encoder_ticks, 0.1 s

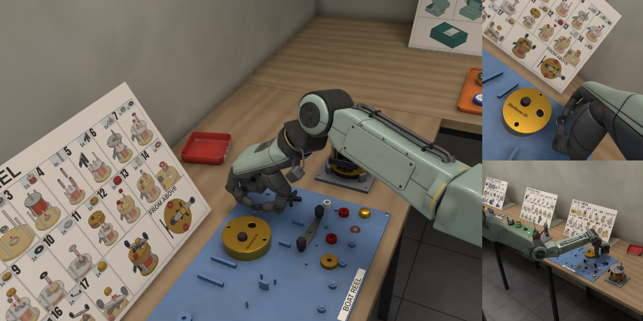R joints -8 38 57 17 -62 -29, 787 171 17, -1 0 -100, 83 55 -1, 8, tips 22 36 129, 24 74 131, 8 54 78, -13 50 69. Torso joints 623. Base. Camera 185 474 635, 73 -33 -60, -47 -88 -8
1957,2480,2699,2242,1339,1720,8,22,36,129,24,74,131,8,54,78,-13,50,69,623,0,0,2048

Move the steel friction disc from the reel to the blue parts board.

1958,2477,2667,2249,1376,1706,0,23,40,128,25,70,129,8,54,78,-13,50,69,623,0,0,2048
